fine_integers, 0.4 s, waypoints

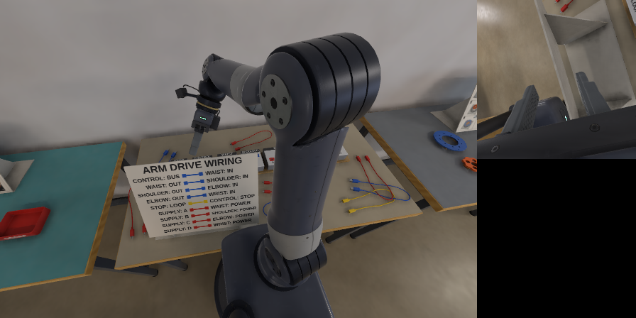R 379 213 351, -42 45 -79, 86 -7 -50, 50. Base. Head -10 54. Camera 13 141 770, 58 -10 -81, -18 -98 0
37880,21260,35112,-19181,-15785,575,5015,0,0,0,-1760,9430

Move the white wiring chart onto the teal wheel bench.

34728,24416,28552,-18880,-15962,684,5014,3,4,1,-1743,9434
